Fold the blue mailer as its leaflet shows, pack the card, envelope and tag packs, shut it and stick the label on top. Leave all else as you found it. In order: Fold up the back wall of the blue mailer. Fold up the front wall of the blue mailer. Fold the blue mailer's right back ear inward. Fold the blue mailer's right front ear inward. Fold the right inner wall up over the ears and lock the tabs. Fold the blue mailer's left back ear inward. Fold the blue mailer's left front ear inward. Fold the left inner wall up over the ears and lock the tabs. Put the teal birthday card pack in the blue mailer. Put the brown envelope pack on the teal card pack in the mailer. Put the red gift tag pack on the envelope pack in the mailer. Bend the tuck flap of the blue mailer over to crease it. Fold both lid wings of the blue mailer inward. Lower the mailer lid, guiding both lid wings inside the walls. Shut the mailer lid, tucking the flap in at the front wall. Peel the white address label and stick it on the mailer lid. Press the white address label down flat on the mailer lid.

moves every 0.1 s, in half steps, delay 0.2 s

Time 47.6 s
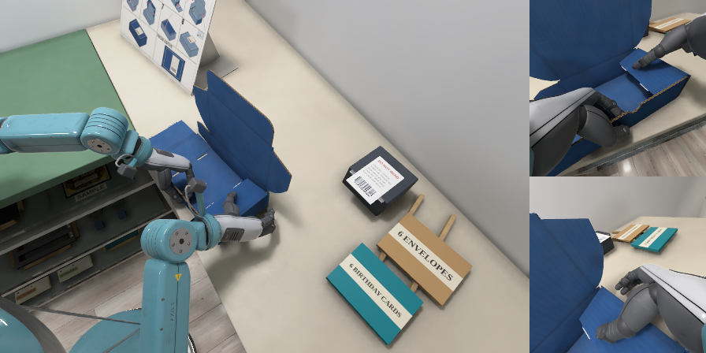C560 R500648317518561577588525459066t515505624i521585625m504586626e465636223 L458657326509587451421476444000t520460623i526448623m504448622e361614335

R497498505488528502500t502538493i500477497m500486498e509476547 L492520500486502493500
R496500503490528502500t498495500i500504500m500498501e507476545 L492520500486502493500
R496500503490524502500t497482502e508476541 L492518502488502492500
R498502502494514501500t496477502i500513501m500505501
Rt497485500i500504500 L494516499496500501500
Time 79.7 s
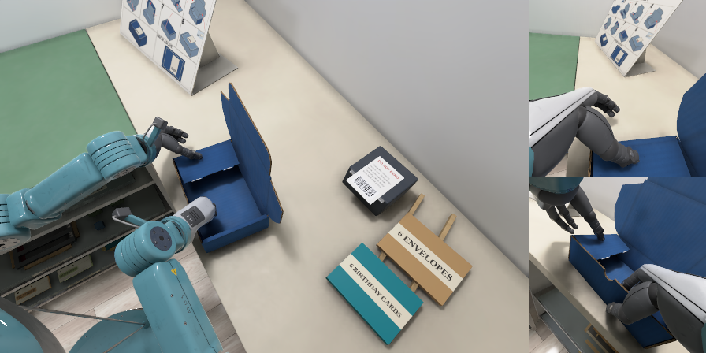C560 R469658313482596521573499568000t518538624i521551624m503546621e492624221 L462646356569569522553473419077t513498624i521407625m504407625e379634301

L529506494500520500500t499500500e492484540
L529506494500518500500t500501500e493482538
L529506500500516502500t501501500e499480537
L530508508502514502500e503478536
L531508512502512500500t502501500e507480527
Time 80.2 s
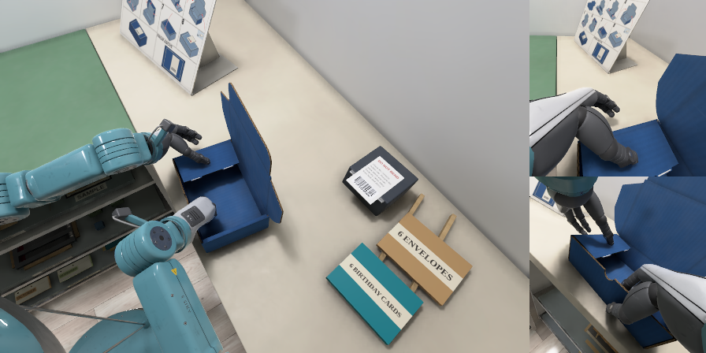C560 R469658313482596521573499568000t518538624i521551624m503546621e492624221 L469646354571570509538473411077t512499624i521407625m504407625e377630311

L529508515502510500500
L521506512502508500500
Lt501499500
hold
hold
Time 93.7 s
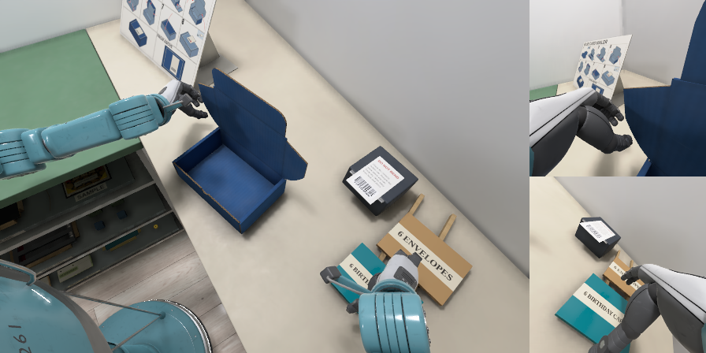C560 R562643273498600500578501562096t515475616i521619616m504619617e530591185 L468636379555579528536509407029t515475625i521431625m504431625e381623333

hold
hold
R497528505504498491500
R497554507509498482500
R495560505509498484500
R497548505508498488500
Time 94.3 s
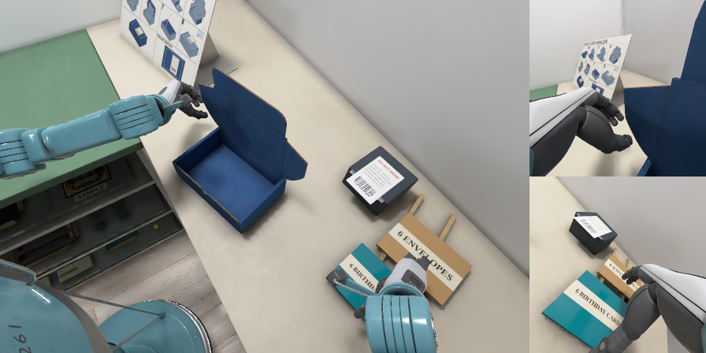C560 R563645273502600500579499562096t515474615i521619616m504620617e530591185 L467636379555579528536509407029t515475625i521431625m504431625e381623333

R498540502
R500534500
R500520500
hold
hold
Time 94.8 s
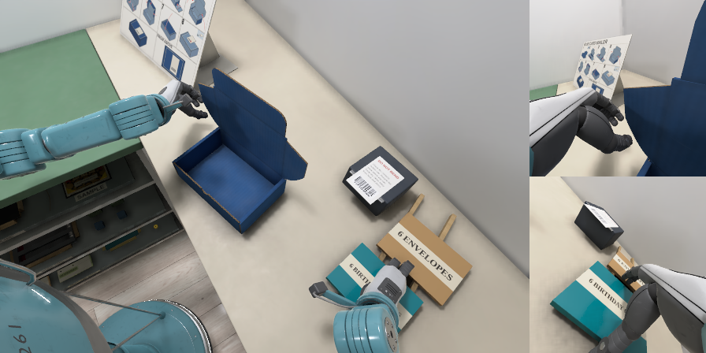C560 R563658274510599506577488563096t515474615i521619616m504620617e527598185 L468636379555579528536509407029t515475625i521431625m504431625e381623333

hold
Rt500504503i500493504m500494504
R500500500t500511506i500488507m500489507
Rt500507504i500498501m500499500
Rt500504501i500499500m500501498
hold
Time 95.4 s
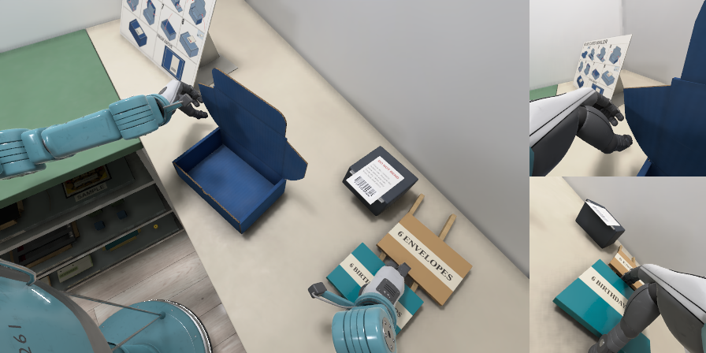C560 R563658274510599506577488563096t515479619i521613620m504613622e527598185 L467636379555579528536509407029t515475625i521431625m504431625e381623333

Ri500496501m500499500
Rt500503501m500498501
Ri500498501
hold
Rt500503501i500498501m500499501
Ri500497502
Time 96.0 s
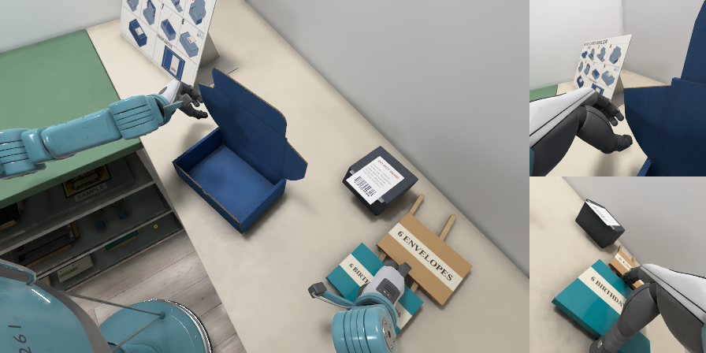C560 R563658274510599506577488563096t515483619i521612620m504614620e527598185 L467636379555579528536509407029t515475625i521431625m504431625e381623333

Rt500503501i500496502m500499501
Rm500499501
Ri500495502m500498501
Rt500503501
R500494500i500494502
R500480500
R500468500
R500462500
R485466509502500500500
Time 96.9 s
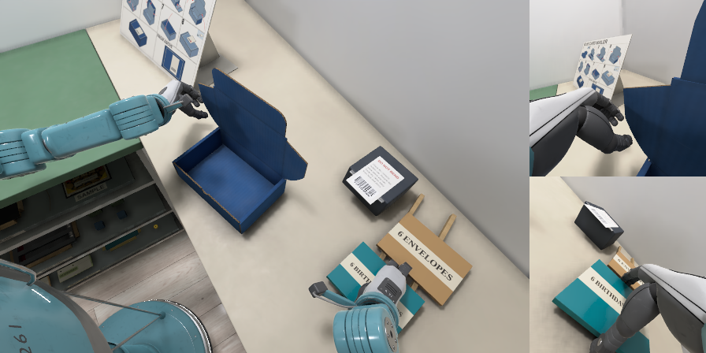C560 R563656274510599506577488563096t515484620i521612620m504612621e527597184 L468636379555579528536509407029t515475625i521431625m504431625e381623333

R458476525508502498500
R428482537512504498500e497516515
R409480543512504500500e496524523
R400472549510502500500e495530534
R396470549508498500500e493536544
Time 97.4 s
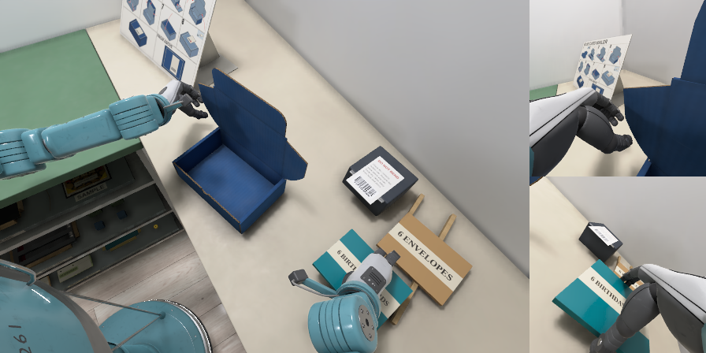C560 R552649279512599511578484560096t515484620i522612620m504612622e528597185 L468636379555579528536509407029t515475625i521431625m504431625e381623333

R394468552508498498500e491538555
R394468552508498498500
R394468554508496498500
R397468555506494499500
R398468561505494497500e473534597
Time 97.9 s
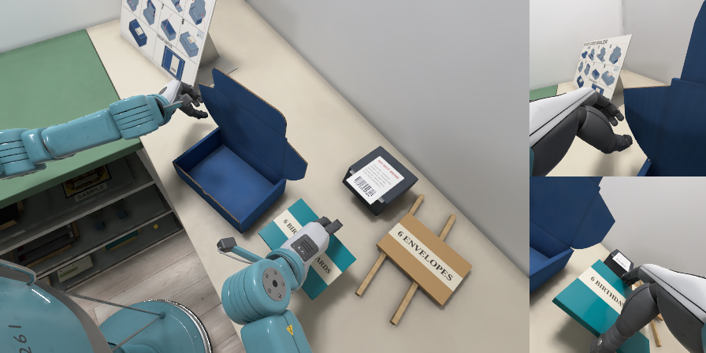C560 R522640295512597520577478560096t515484620i522612620m504612622e524609202 L468636379555579528536509407029t515475625i521431625m504431625e381623333

R401468565505494495500e466526607
R404472570505494493500e458518608
R409474577503492493500e451510610
R417480586502492491500e448500606
R431488593504490487500e448492598
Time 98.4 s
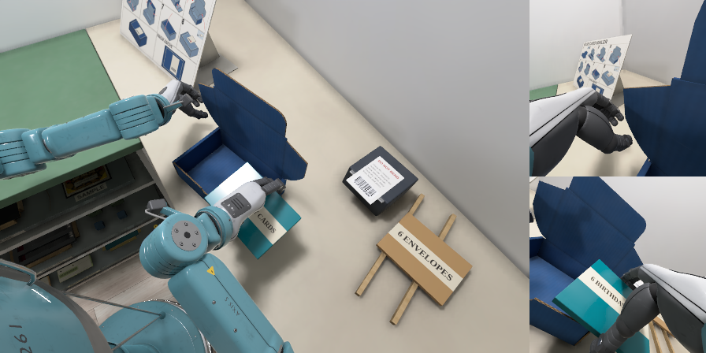C560 R496632312516596525572471563096t515484620i522612620m504612622e514616230 L468636379555579529536509407029t515475625i521431625m504431625e381623333

R452494595503490485500t500502501i499495502m500498501e455486580
R475502589503492483500e464482562
R491506565502494487500
R498504529
L500500498
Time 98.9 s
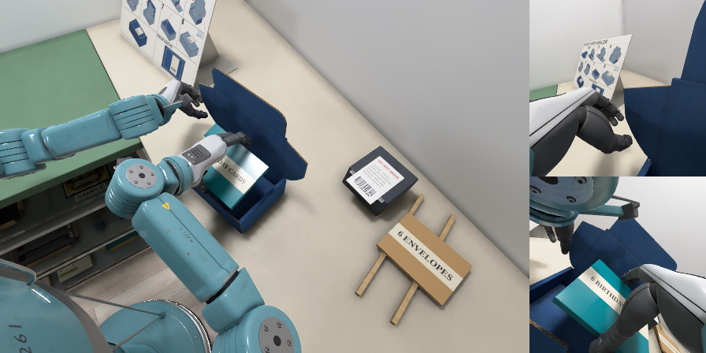C560 R485631334526593528564462567096t516484620i521611621m504611622e504613248 L467636379555579528536509407029t515475625i521431625m504431625e381623333

R504500499502500500500
hold
hold
R505518505498500502500
R511536512495500505500
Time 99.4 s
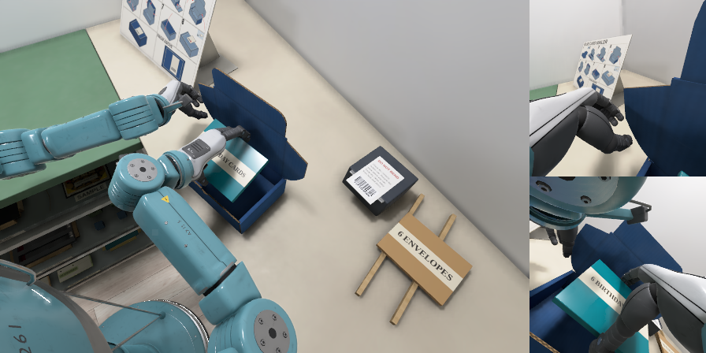C560 R485631336527592529563461567096t516484620i521611621m504611622e502612250 L467636378555579528536509407029t515475625i521431625m504431625e381623333

R509546513
R505546507498500502500
R502548502
R500548500e496512493
R500548500e495510493
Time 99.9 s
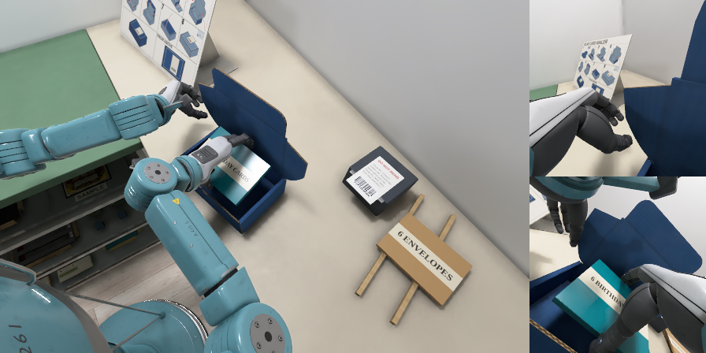C560 R487642338524593526564464568096t516484620i521611621m504611622e500615248 L467636378555579528536509407029t515475625i521431625m504431625e381623333

R500546500498500500500e493510493
R500542500490500510500
R500532502483500516500t498503500i500495502m501499500
R502516502486500513500
R500504500
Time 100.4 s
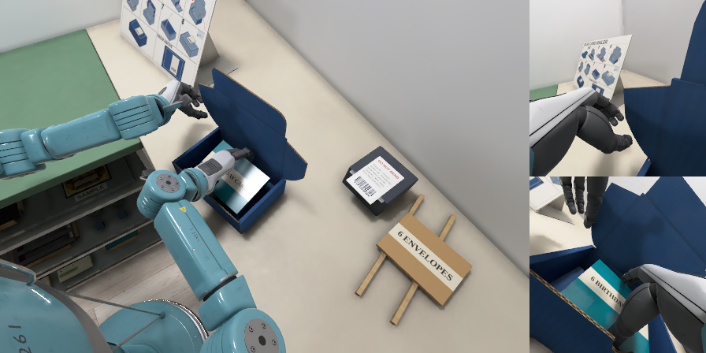C560 R487654338519596520566473570096t515484620i521612621m504611622e498617247 L467636378555579528536509407029t515475625i521431625m504431625e381623333

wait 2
Rt500501500i500497501m500499500
Rt501500500i499500500m499500500
Rt500499499i500501499m500501499
Rt500498499i500502499m500502499
Rt500498499i500502499m500503498
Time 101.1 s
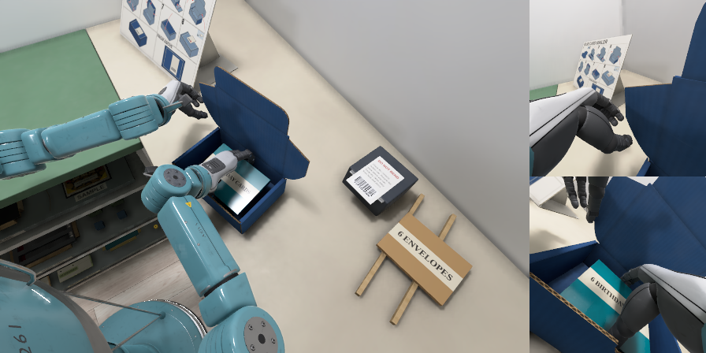C560 R487655338517597518567476571096t514484620i521612620m504611622e498617248 L467636378555579528536509407029t515475625i521431625m504431625e381623333

R500500500t498498499
Rt498497499i500501499
Rm500503499
Rt501497499i500501499m500504499
Rt501497499
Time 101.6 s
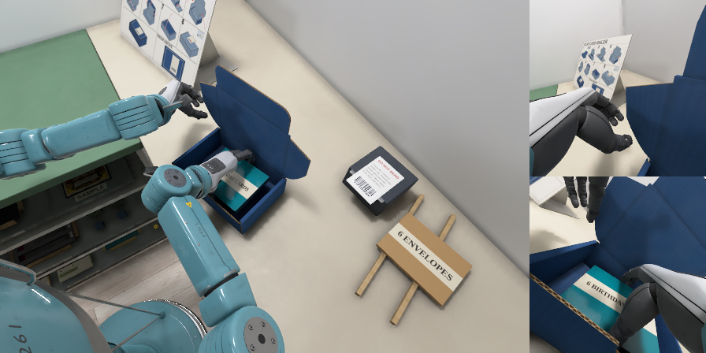C560 R487655338517597517567476571096t513483619i521614619m504612621e498617248 L467636378555579528536509407029t515475625i521431625m504431625e381623333

Rt501497498
Rt499496498m500504498
Rt501496498m500505498
R500500500
R500496500502500498500t502499501i500497502m500499502
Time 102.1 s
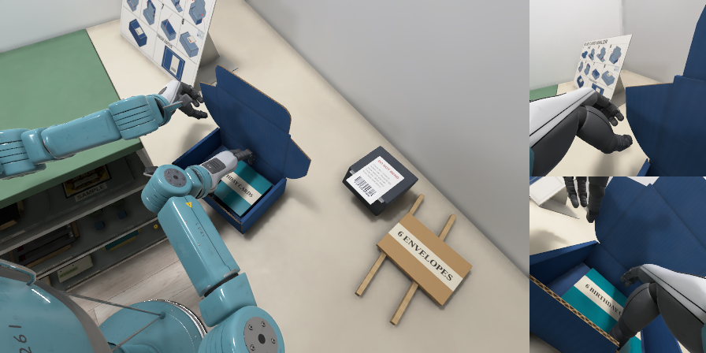C560 R487655338517597517567476571096t513483619i521614619m504612621e498617248 L467636378555579528536509407029t515475625i521431625m504431625e381623333

R500488500505500495500i500492505
R500482498507500495500t501500501i500497502m500497503
R500482498509500492500t501504503i500496503m500495503
R500484500509500492500t500503501i500499500m500499500
R500484500507500493500t500506502i500495502m500498500
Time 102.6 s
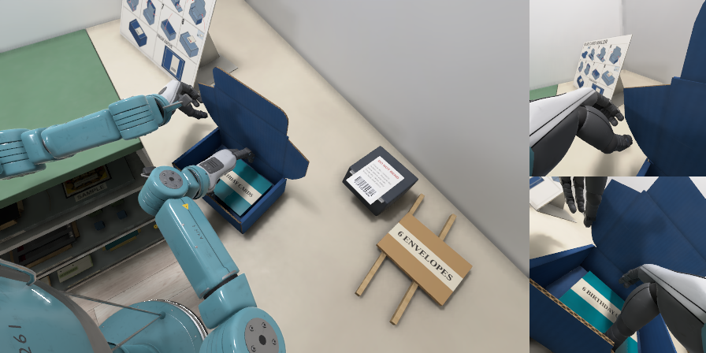C560 R487652338521595522565470569096t515483621i521610622m504610624e499617247 L467636378555579528536509407029t515475625i521431625m504431625e381623333

R497468496505500495500i500496501m500499500
R495440495t502501501i500501499m500498501e514482509
R495420493t500499500e516474517
R492412491e512472520
R493430493e507478517
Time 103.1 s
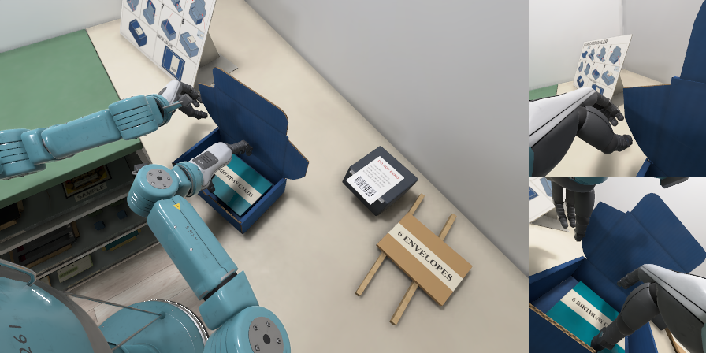C560 R486642337524593526564464568096t516487623i521602625m504607624e500616248 L467636378555579528536509407029t515475625i521431625m504431625e381623333

R495466497
R500494500
hold
hold
R515488475504500497500t500493497i500512495m500505498
R532476447505502495500t500489494i500515493m500511494
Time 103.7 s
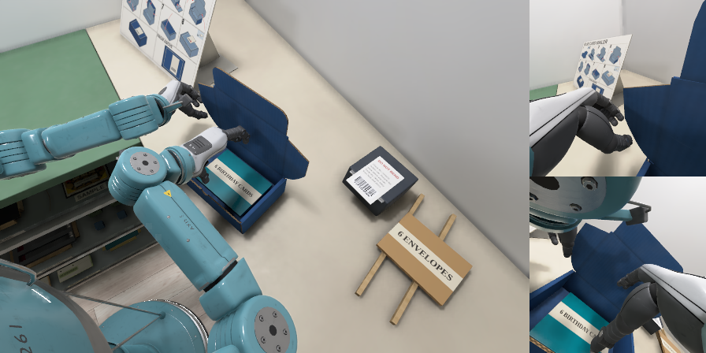C560 R485630336524594526564465568096t515487623i521602625m504607625e502611251 L467636378555579528536509407029t515475625i521431625m504431625e381623333

R553474428505504497500t501486492i500518489m500514491
R566480424504504501500t505489493i500509494e560496425
R580488423503502505500t500494496i500508493e566490409
R589494425500502508500i500504496e559486398
R596504430498504513500e553482396
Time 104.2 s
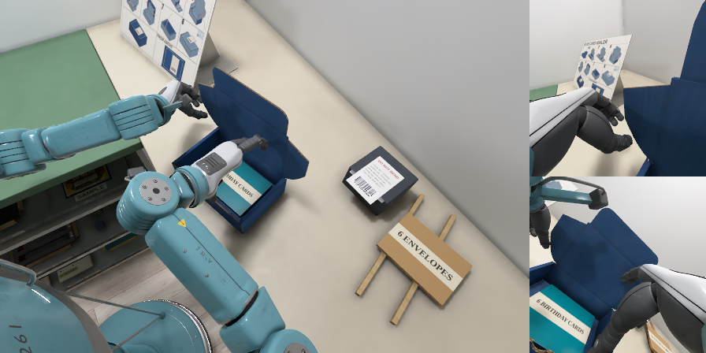C560 R495625323526592529565461565096t517473615i521618617m504620616e512612239 L467636378555579528536509407029t515475625i521431625m504431625e381623333

R600508437497504515500e546474395
R603514445495502517500e537470399
R606516450495502517500t500500499e528464407
R607522454493502518500e522462418
R608524458491502518500e518462435
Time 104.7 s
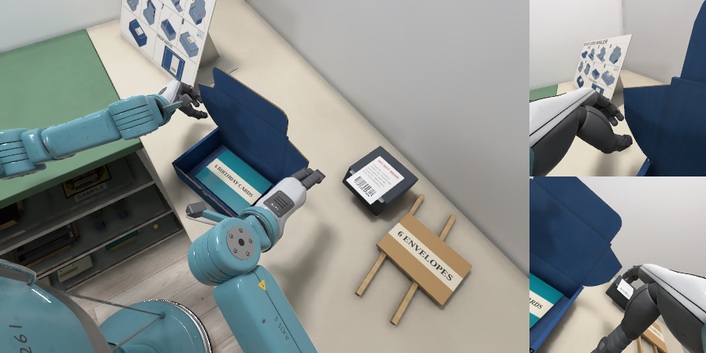C560 R520626306516595527570470565096t515471614i521622613m504622615e526606211 L467636378555579528536509407029t515475625i521431625m504431625e381623333

R611526464491502516500e513466453
R612526467491502514500e510470469
R613526473490502512500
R612528478488502511500
R613528484487502509500
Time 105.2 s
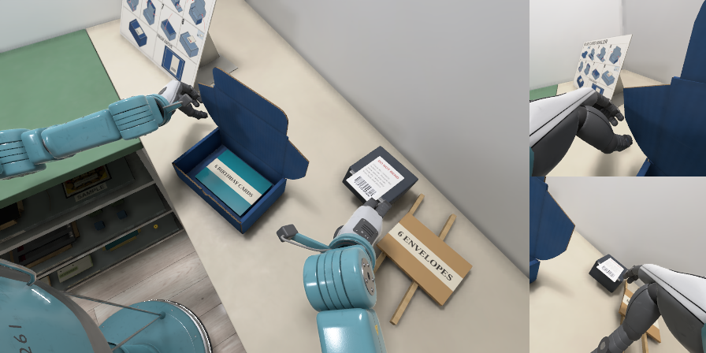C560 R549633295501598520575486565096t515471613i521622613m504622615e530597196 L467636378555579528536509407029t515475625i521431625m504431625e381623333

R612528490487502505500
R609526496486502501500
R606524501485500497500
R593520506486500493500
R577516507488502490500
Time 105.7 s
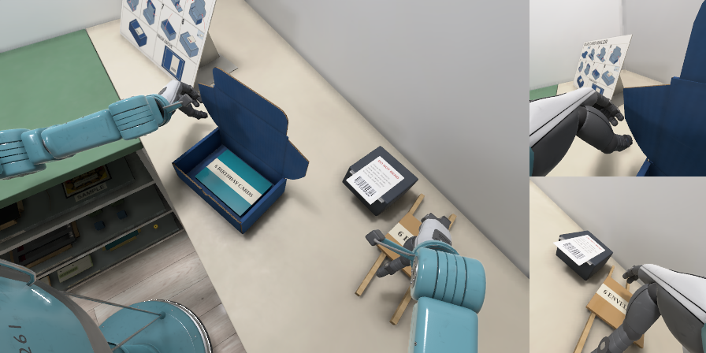C560 R581641291494600507576500565096t515471613i521622613m504622615e532593209 L467636378555579528536509407029t515475625i521431625m504431625e381623333

R544508505490502492500
R515502503495500495500
hold
hold
R496524501490500492500
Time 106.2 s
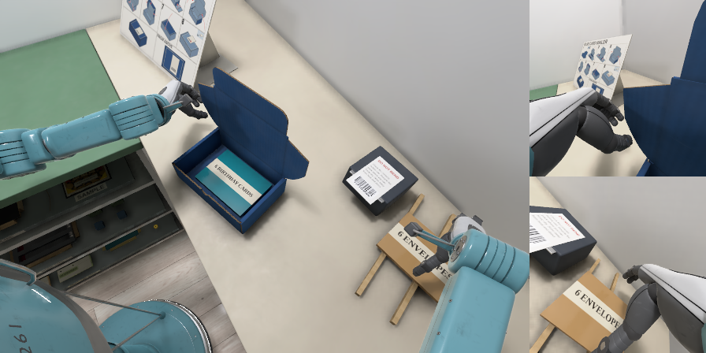C560 R595643291499600499576501565096t515471613i521622613m504622615e532591219 L467636378555579528536509407029t515475625i521431625m504431625e381623333

R494544501480500484500
R495550503480500484500
R498546502487500486500
R498542502493500493500
R500534500
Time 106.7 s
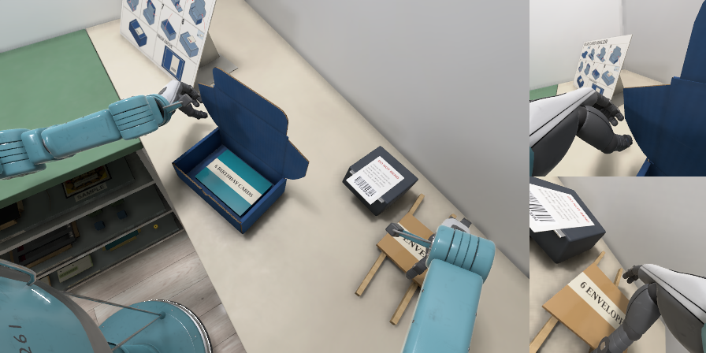C560 R594650291507599489576501565096t515471613i521622613m504622615e530594222 L467636378555579528536509407029t515475625i521431625m504431625e381623333

R500518500
R500506498
R500500500
hold
Rt500503502i500498502m500497502
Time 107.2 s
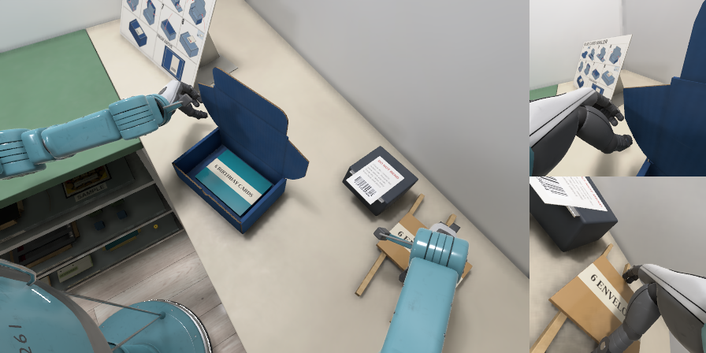C560 R594658291510598486576501564096t515471613i521622613m504622615e528596225 L467636378555579528536509407029t515475625i521431625m504431625e381623333

Rt500507505i500493506m500492506
Rt500512507i500489508m500488508
Ri500493505m500495504
Ri500493504m500492504
Rt500498499i500495502m500498500
Rt500496497i500492502m500496500
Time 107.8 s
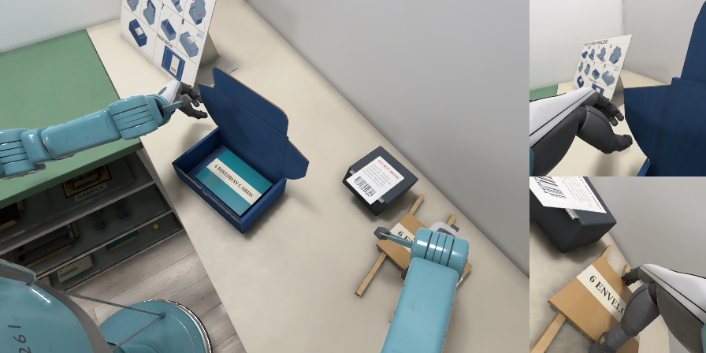C560 R594657292511598487576500565096t515481619i521615620m504616621e528596225 L467636378555579528536509407029t515475625i521431625m504431625e381623333

Rt500499498i500493502
Rt500503500i500495502m501495502
Rt500507503m501495503
Ri500495502
Ri500494503
